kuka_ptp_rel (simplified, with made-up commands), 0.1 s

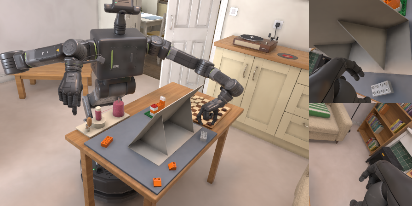R joints 99 69 -71 120 66 -97 70, 469 -337 292, -1 0 -100, 91 -42 -1, 29, tips 15 16 124, 15 77 126, 6 43 74, -10 40 66, -21 39 59. L joints 72 49 -59 67 109 -91 -104, 537 297 113, 19 -10 -98, 43 90 -1, 46, tips 15 -16 124, 24 -77 125, 6 -77 125, -10 -40 66, -21 -39 60. Torso joints 207. Base. Camera 1300 -480 785, -75 44 -49, 47 88 8

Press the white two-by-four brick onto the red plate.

R: GRIP(29.3)
L: PTP_REL {A1 -0.16, A2 -1.46, A3 -0.35, A4 -2.56, A5 -0.63, A6 -1.59, A7 -4.83}
L: GRIP(45.3)
